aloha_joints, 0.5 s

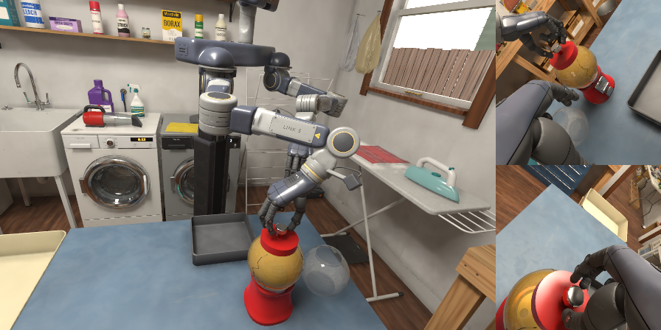R joints 43 86 -90 55 64 -116 140, 530 -444 1089, 0 0 -100, -68 -74 0, 35, tips 15 22 124, 24 72 126, 6 72 125, -10 40 66, -21 39 60. L joints -5 80 -82 82 66 -61 20, 431 -206 1106, 0 0 -100, -38 93 0, 96, tips 15 12 123, 23 -106 124, 6 -106 125, -10 -40 67, -21 -39 59. Torso joints 715. Base. Camera 713 -892 1468, -50 75 -43, 81 58 9
[-0.081, 1.397, -1.437, 1.437, 1.148, -1.058, 0.356, 1.00, 0.015, 0.012, 0.123, 0.023, -0.106, 0.124, 0.006, -0.106, 0.125, -0.010, -0.040, 0.067, -0.021, -0.039, 0.059, 0.758, 1.506, -1.577, 0.967, 1.116, -2.030, 2.442, 0.37, 0.015, 0.022, 0.124, 0.024, 0.072, 0.126, 0.006, 0.072, 0.125, -0.010, 0.040, 0.066, -0.021, 0.039, 0.060, 0.715, 0.000, 0.000, 0.000]

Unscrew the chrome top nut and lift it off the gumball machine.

[-0.081, 1.397, -1.437, 1.436, 1.148, -1.058, 0.356, 1.00, 0.015, 0.012, 0.123, 0.023, -0.106, 0.124, 0.005, -0.106, 0.125, -0.010, -0.040, 0.066, -0.021, -0.039, 0.059, 0.762, 1.504, -1.574, 0.981, 1.117, -2.036, 2.449, 0.36, 0.015, 0.021, 0.124, 0.024, 0.073, 0.126, 0.006, 0.072, 0.125, -0.010, 0.040, 0.066, -0.021, 0.039, 0.060, 0.715, 0.000, 0.000, 0.000]
